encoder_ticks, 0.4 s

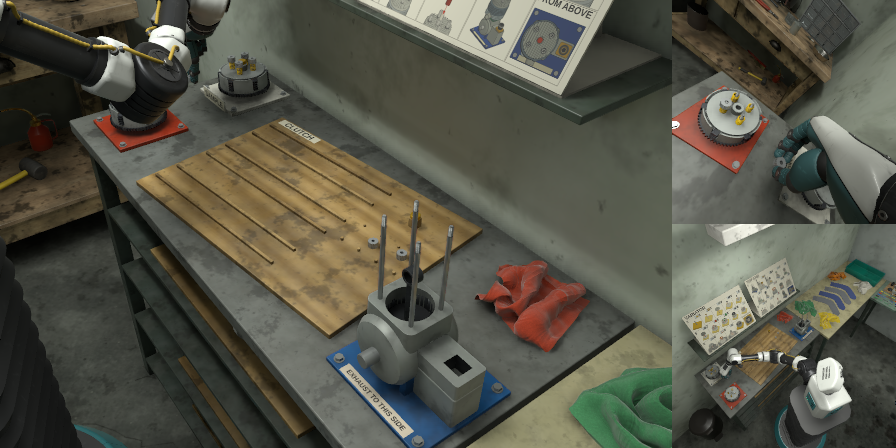R joints 20 47 80 65 -72 -35, 496 -490 120, 0 -1 -100, 90 43 0, 10, tips 14 34 125, 23 59 125, 6 59 126, -10 43 56, -22 42 51. Torso joints 449. Base. Camera -883 -508 759, 77 -17 -61, -21 -98 0
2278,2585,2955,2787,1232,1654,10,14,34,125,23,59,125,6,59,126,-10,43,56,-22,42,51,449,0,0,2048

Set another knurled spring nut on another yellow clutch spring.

2360,2528,2899,2822,1103,1453,0,15,43,123,22,54,124,6,54,124,-10,43,56,-22,42,51,449,0,0,2048
